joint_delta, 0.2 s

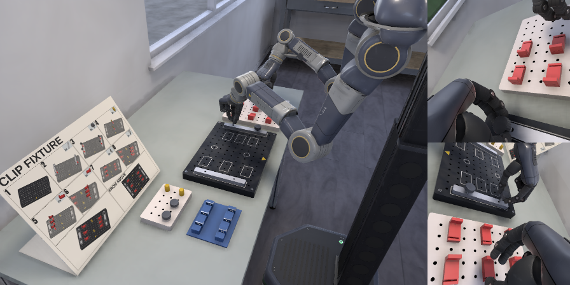R joints 34 12 -5 96 40 -104 -78, 407 -265 82, 0 0 -100, 50 87 0, 25, tips 15 27 124, 24 66 125, 7 67 125, -10 40 66, -22 39 60. L joints -7 23 -29 79 20 -62 -13, 487 -64 52, 0 -2 -100, -68 74 -1, 18, tips 14 -30 124, 24 -63 125, 6 -63 125, -10 -42 56, -22 -41 51. Torso joints 724. Base. Camera 196 962 709, 28 -76 -59, -94 -35 1

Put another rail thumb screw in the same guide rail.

R500500500500500500500501t500500500i500500501m500499500r500500500l500500500 L500498500493501507498485t503480494i498512496m500511495r500500500l500499500 B500500500
